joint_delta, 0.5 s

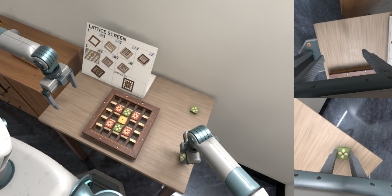R joints 75 75 -93 127 -104 79 -62, 429 -400 27, 0 0 -100, -90 -43 0, 39. L joints 106 51 -109 138 -89 79 -6, 421 228 139, 0 0 -100, 100 -1 0, 128. Torso joints 702. Base. Camera 98 -303 940, 51 18 -84, 41 -91 5

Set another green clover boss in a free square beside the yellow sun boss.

R553411537554545562455461
